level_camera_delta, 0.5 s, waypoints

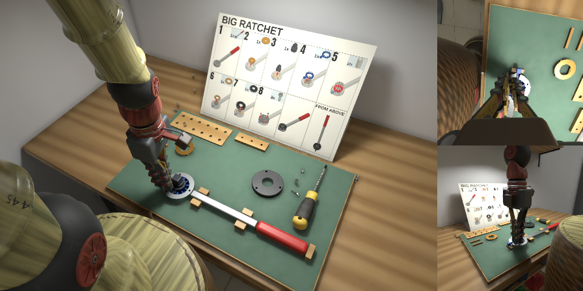R -164 590 418, 0 100 -1, 33 1 94, 6. Camera 654, -4 75 66, 100 6 0

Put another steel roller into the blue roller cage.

R499493499500500500494
